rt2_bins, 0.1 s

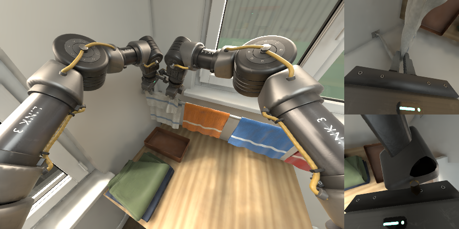R 704 29 409, 45 12 -89, 84 -39 37, 2. L 763 161 409, 45 12 -89, -84 38 -37, 11. Base. Head 3 39. Camera 136 4 743, 78 4 -63, 5 -100 0

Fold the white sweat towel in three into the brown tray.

0 125 129 134 128 128 128 255 126 129 134 128 128 128 243 128 128 128 128 128
